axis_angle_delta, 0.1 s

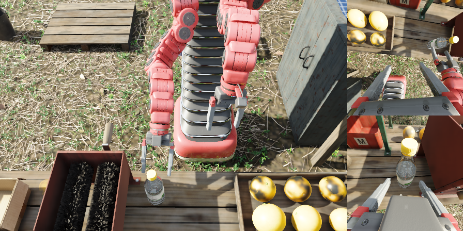R 763 -261 131, 71 -9 -70, -13 -99 -1, 80. L 688 -43 306, 21 -8 -97, 20 -97 12, 80. Camera 1175 -175 1008, -60 -3 -80, -1 100 -2

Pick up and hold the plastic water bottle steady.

right position: 3.8 -0.6 -3.1; rotation: -0.69 -0.72 -0.07 0.4
left position: 0.0 0.0 0.0; rotation: 0.09 1.00 0.04 0.1
